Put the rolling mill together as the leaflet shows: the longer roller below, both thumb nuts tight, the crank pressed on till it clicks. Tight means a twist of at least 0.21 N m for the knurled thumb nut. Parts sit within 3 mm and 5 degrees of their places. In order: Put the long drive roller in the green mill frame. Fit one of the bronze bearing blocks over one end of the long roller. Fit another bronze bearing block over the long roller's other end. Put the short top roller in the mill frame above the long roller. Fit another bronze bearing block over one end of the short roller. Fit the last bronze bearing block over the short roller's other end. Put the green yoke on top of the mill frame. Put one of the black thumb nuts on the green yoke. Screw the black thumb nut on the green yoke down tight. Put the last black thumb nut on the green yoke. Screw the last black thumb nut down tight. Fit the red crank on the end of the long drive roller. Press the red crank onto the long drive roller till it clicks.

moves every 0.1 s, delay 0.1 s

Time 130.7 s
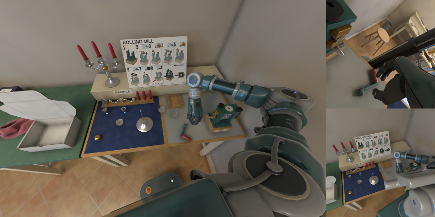C556 R539639325483598495530500405026t515526624i524567625m506567625r490540566l478539559e597574301

R485521490499467502500e480511514
R487523491499468501500e480503516
R490522492499473501500e482496516
R493519493499479501500e486497512
R496515494499485501500
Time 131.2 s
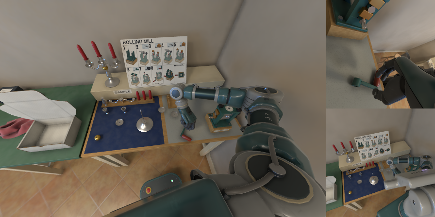C556 R533650320486598484577500436026t515526624i524567625m506567625r490540566l478539559e586578309

R498510496500489500500
R498505498
hold
R500500499500500500500
hold
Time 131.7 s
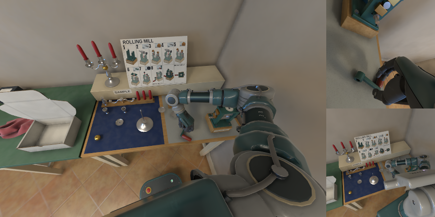C556 R531654319489597481586500450026t515526624i524567625m506567625r490540566l478539559e583578311

hold
R500508498e498500501
R500517497t500503500i500498500m500498500e493489508
R501519498501500499500t500505500i500496500m500495500e490483512
R501510500e493489508
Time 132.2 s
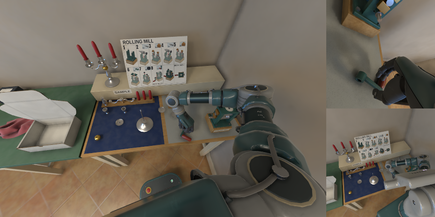C556 R532658318489597480587500450026t515526624i524567625m506567625r490540566l478539559e582577313

Rt500504500i500496500m500495500e499496502
Rt500504500i500496500m500495500
Rt500504500i500496500m500495500
Rt500504500i500495500m500495500
Rt500504500i500495500m500495500
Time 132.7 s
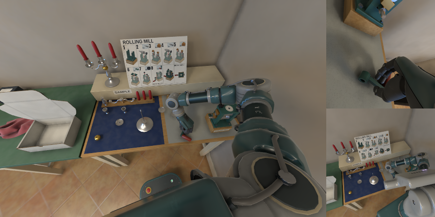C556 R532661318489598481587500450012t515533624i524561625m506559625r490540566l478539559e580574315

Rt500504500i500495500m500495500
Rt500504500i500499500m500499500
Rt500500499
Rt500500499i500501500
Rt500499500i500501500m500501500
